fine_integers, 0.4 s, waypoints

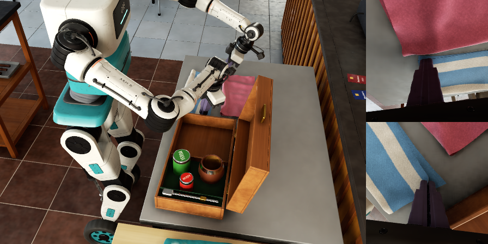R 428 -24 21, -14 21 -97, 55 -79 -26, 2. L 478 226 17, -48 4 -88, -10 -99 1, 0. Base. Camera 451 -1074 973, -7 72 -69, 99 10 0
42798,-2362,2088,-27596,-8622,1039,160,47790,22630,1739,-30220,1540,7708,0,0,0,0

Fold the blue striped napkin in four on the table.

42965,-2656,1893,-29176,-9101,384,1360,47772,22762,1438,-30191,1502,7691,9,0,5,-2
